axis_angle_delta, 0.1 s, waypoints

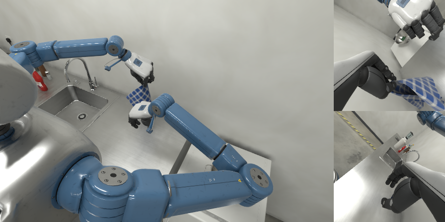R 514 -59 360, 18 2 -98, 0 100 2, 50, tips 21 31 176, 33 102 178, 9 102 178, -14 57 94, -30 55 85. L 740 50 460, 36 -1 -93, 1 100 -1, 0, tips 25 -47 175, 34 -65 176, 4 -63 175, -14 -61 80, -31 -60 72. Camera -10 -437 1149, 63 29 -72, 45 -89 3

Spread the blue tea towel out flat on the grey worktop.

right position: 0.0 0.0 -0.1; gripper: 5.0; thumb: 0.0 0.0 0.0; index: 0.0 0.0 0.0; middle: 0.0 0.0 0.0; ring: 0.0 0.0 0.0; little: 0.0 0.0 0.1
left position: 0.0 0.0 0.0; rotation: -0.76 0.59 0.28 0.7; thumb: 0.0 -2.8 -1.0; index: -0.6 1.2 -0.5; middle: 0.2 0.9 -0.6; ring: 0.0 0.0 0.0; little: 0.1 0.1 0.0
